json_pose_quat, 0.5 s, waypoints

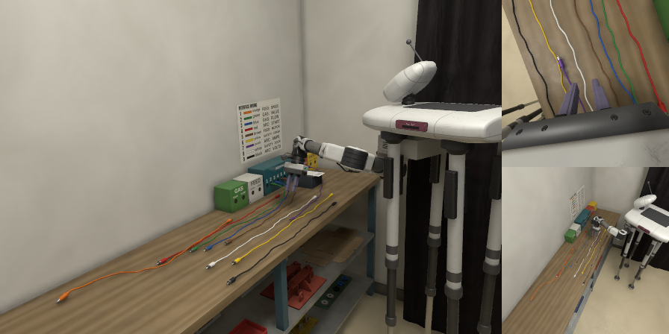R 482 404 118, -12 41 -90, 96 27 0, 26. Base. Camera -866 1306 668, 86 -44 -26, -47 -88 -7
{"arm": {"position": [0.482, 0.404, 0.118], "rotation": [0.175, -0.590, -0.777, -0.132], "gripper": 0.026}, "base": [0.000, 0.000, 0.000]}

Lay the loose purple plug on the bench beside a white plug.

{"arm": {"position": [0.482, 0.403, 0.118], "rotation": [0.175, -0.588, -0.779, -0.131]}, "base": [-0.013, -0.041, 0.144]}
